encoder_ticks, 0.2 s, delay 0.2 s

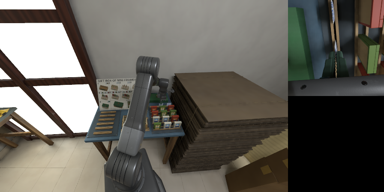R joints 38 55 67 0 58 68, 496 -422 884, 0 0 -100, -96 27 0, 3. Torso joints 478. Base. Camera -88 -32 1530, 73 -26 -63, -34 -94 0
2478,2677,2812,2048,2704,2822,3,478,0,0,2048

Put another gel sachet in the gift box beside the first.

2478,2637,2803,2048,2753,2822,0,478,0,0,2048
